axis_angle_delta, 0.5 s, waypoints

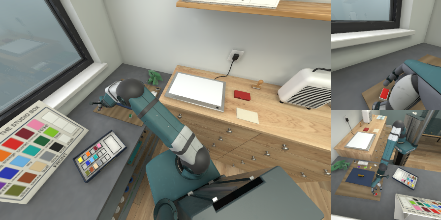R 664 418 52, 9 63 -77, 99 -14 0, 25, tips 15 19 124, 16 75 125, 6 44 74. Base. Camera 8 146 710, 54 -22 -81, -37 -93 0

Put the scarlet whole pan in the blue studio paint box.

position: 1.8 -0.3 -2.3; rotation: -1.00 0.07 0.03 1.7; gripper: 2.5; thumb: 0.0 0.2 0.0; index: -0.1 -0.2 0.0; middle: 0.0 0.0 -0.1
